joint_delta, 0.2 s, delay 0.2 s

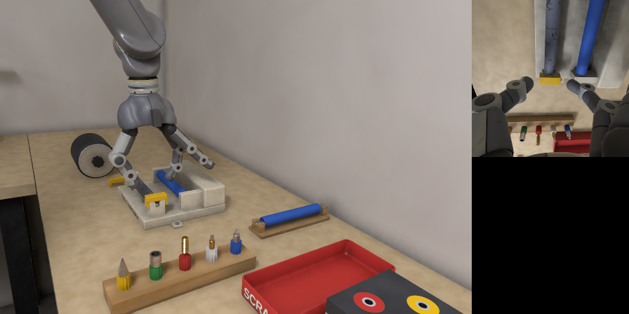R joints 15 33 -20 115 9 36 -1, 484 -270 912, 4 -5 -100, 58 -81 7, 56, tips 0 -41 175, 30 125 157, 0 38 178, -30 122 159. Torso joints 800. Base. Camera -195 -474 1175, 95 4 -30, 6 -100 5

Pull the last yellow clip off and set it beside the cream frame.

R513501500506501494488501t500500500i500501500m500500500r500504496 B500500500
